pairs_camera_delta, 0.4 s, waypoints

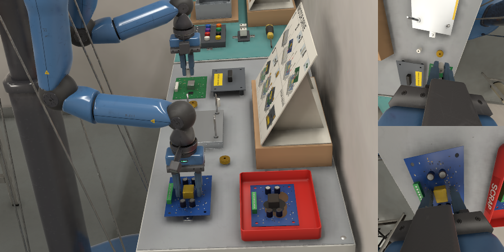R -1 169 1650, 9 87 49, 99 -5 -9, 44. L -3 -180 2057, 9 87 49, -99 5 10, 14. Base. Camera 987, -9 -87 -49

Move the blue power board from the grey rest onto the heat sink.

R: position x=+0 y=+0 z=+0 rotation rx=-0.1 ry=-0.3 rz=-0.1 grip=-40 | L: position x=+0 y=+0 z=+0 rotation rx=-0.3 ry=-0.4 rz=-0.2 grip=-14 | base forward=+0 left=+0 turn_left=+0.0
